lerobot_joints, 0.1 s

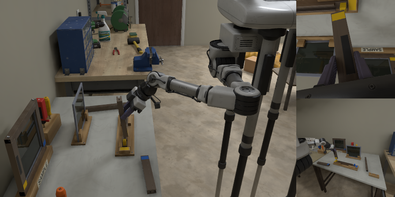R joints -93 91 89 133 114 56 123, 697 132 211, 65 -10 -75, -8 98 -20, 35. Torso joints 671. Base. Camera 633 1257 852, -4 -89 -45, -100 5 -1
{"j1.pos": -92.7, "j2.pos": 90.9, "j3.pos": 89.3, "j4.pos": 133.5, "j5.pos": 113.9, "j6.pos": 56.1, "j7.pos": 122.6, "grip.pos": 32, "t1.pos": 671.1, "forward.pos": 0.0, "left.pos": 0.0, "turn_left.pos": 0.0}

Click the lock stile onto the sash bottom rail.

{"j1.pos": -92.9, "j2.pos": 91.0, "j3.pos": 89.1, "j4.pos": 133.6, "j5.pos": 113.7, "j6.pos": 56.1, "j7.pos": 122.7, "grip.pos": 1, "t1.pos": 671.1, "forward.pos": 2.1, "left.pos": -0.6, "turn_left.pos": 0.0}
